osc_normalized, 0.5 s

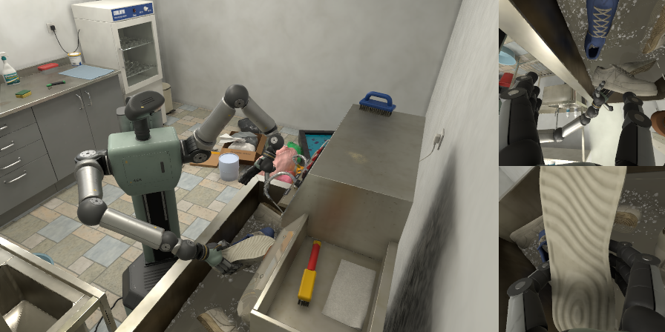R 527 282 215, -11 82 -56, 95 -8 -30, 69, tips 0 -43 144, 23 43 147, 0 44 146, -23 45 146. L 262 460 354, 34 -57 -75, 90 43 8, 126, tips 0 76 145, 23 -74 147, 0 -74 147, -23 -74 146. Camera 1465 24 1298, -79 27 -54, 31 95 1

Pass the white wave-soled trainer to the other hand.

[-0.054, -0.264, 0.430, 0.587, -0.256, 0.516, 0.14, 0.000, 0.000, 0.000, 0.000, 0.000, 0.000, 0.000, 0.000, 0.000, 0.000, 0.000, 0.000, 0.570, -0.360, 0.103, -0.201, -0.229, -0.048, -1.00, 0.000, 0.000, 0.000, 0.000, 0.000, 0.000, 0.000, 0.000, 0.000, 0.000, 0.000, 0.000]
